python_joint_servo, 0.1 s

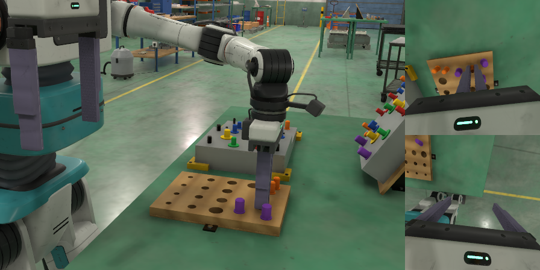R joints 119 78 -89 132 115 -107 58, 289 -309 244, 0 0 -100, 0 -100 0, 128. L joints 78 6 -84 67 -103 90 -119, 516 -2 37, 0 0 -100, 0 -100 0, 11. Torso joints 390. Base. Camera 618 -824 413, -25 92 -29, 96 27 3
right.servo_j([2.080, 1.361, -1.551, 2.305, 2.010, -1.874, 1.014])
right.gripper.move(0.128)
left.servo_j([1.364, 0.100, -1.472, 1.177, -1.789, 1.562, -2.071])
left.gripper.move(0.011)
torso.move(0.390)
base.move(0.000, 0.000, 0.000)

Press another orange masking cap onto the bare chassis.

left.servo_j([1.393, 0.111, -1.456, 1.203, -1.768, 1.593, -2.060])
left.gripper.move(0.010)
